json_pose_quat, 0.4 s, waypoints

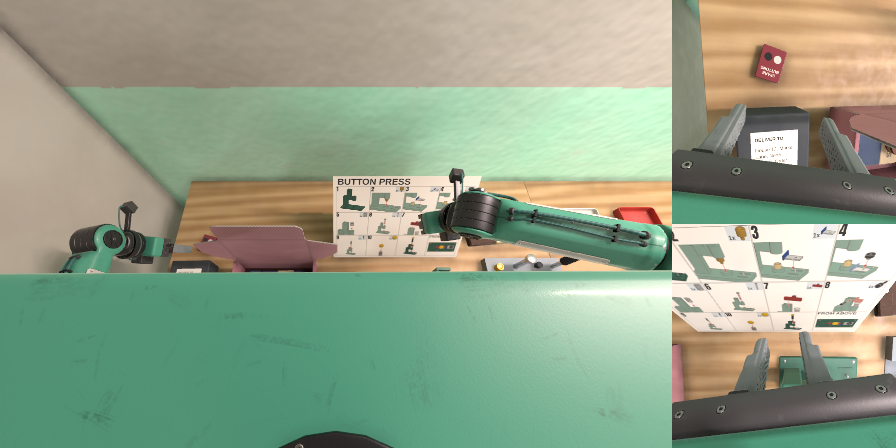R 425 -245 1050, 36 5 -93, 16 -99 1, 32. L 401 462 945, 28 -23 -93, -16 -97 19, 79. Base. Camera 114 0 1696, 43 0 -90, 0 -100 0
{"right": {"position": [0.425, -0.245, 1.050], "rotation": [0.010, -0.979, -0.080, -0.187], "gripper": 0.032}, "left": {"position": [0.401, 0.462, 0.945], "rotation": [0.108, 0.980, -0.065, 0.152], "gripper": 0.079}, "base": [0.000, 0.000, 0.000]}

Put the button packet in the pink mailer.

{"left": {"position": [0.487, 0.451, 0.853], "rotation": [0.021, 0.979, -0.135, 0.151]}}
